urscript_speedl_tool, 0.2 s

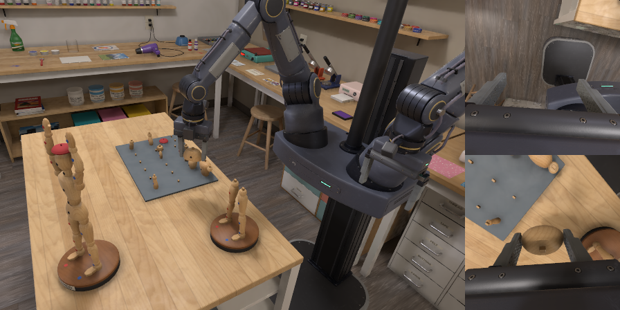R -90 540 874, 0 100 0, 97 0 -23, 63. L 401 441 604, 0 100 0, -60 0 80, 110. Base. Camera 707, 4 52 85, 100 -7 0

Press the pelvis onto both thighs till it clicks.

speedl(in_tool([-0.113, 0.123, -0.084, 0.00, 0.01, 0.70]), a=5) # right
rq_move(131) # right
speedl(in_tool([0.000, 0.000, 0.000, 0.00, 0.00, 0.00]), a=5) # left
rq_move(0) # left
set_base([0.000, 0.000, 0.00])
